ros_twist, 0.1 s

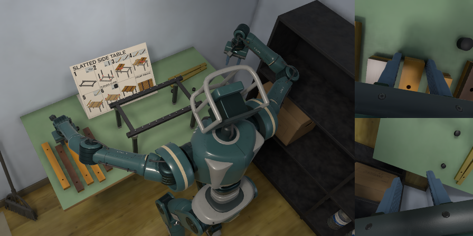R 422 -407 273, 1 0 -100, 82 58 0, 42. L 596 470 16, 20 0 -98, 0 -100 0, 42. Base. Camera -361 558 1416, 45 -37 -81, -55 -83 7

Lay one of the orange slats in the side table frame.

right_twist: {linear: {x: 0.000, y: 0.000, z: 0.000}, angular: {x: 0.00, y: 0.00, z: 0.00}}
right_gripper: {position: 0.042}
left_twist: {linear: {x: 0.000, y: 0.000, z: 0.025}, angular: {x: 0.00, y: 0.00, z: 0.00}}
left_gripper: {position: 0.043}
cmd_vel: {linear: {x: 0.000, y: 0.000}, angular: {z: 0.00}}
